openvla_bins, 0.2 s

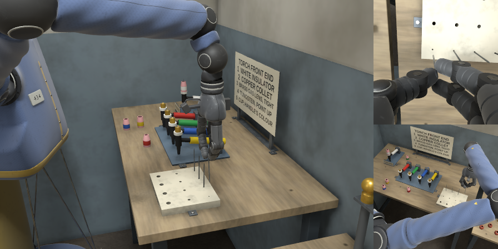R 69 77 1012, 2 92 39, -25 -38 89, 0, tips 0 -8 176, 15 8 178, -15 5 177. Base. Camera 611, -2 -93 -37

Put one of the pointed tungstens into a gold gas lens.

122 91 133 128 128 128 0 128 128 128 128 128 128 128 128 128 128 128 128
